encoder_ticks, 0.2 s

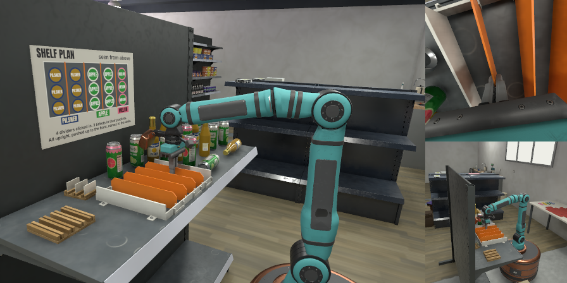R joints -8 -3 106 0 78 11, 612 79 40, 0 0 -100, 4 100 0, 3. Base. Camera 98 1011 460, 34 -90 -26, -93 -36 4
1955,2008,3249,2047,2934,2169,3,0,0,2048

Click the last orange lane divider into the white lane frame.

1955,2009,3245,2047,2939,2169,18,0,0,2048
